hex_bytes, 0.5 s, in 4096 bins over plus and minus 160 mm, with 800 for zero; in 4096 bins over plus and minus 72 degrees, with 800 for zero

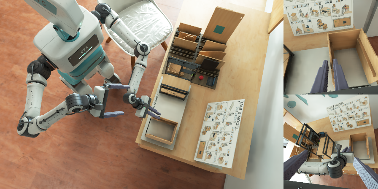R -96 980 294, 71 66 24, -24 55 -80, 128. L 93 1311 287, 67 71 -23, -32 -1 -95, 14. Base. Camera 1482, -1 95 31, 100 1 0

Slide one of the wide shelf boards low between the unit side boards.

8008008008008008000006694B7621762754803DA8800800800
